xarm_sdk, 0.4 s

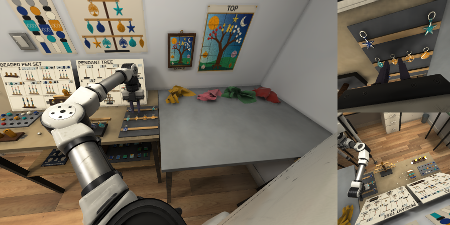R 791 -86 54, -27 10 -96, -36 -93 0, 24. Base. Camera 246 -37 483, 68 -33 -66, -44 -90 0
arm.set_servo_cartesian([791.2, -85.8, 53.7, -179.9, 16.5, -21.0])
arm.set_gripper_position(187)
base.move(0.0, 0.0, 0.0)

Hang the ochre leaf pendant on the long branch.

arm.set_servo_cartesian([792.0, -88.3, 50.4, -179.7, 18.2, -20.9])
base.move(0.1, 0.1, 0.0)
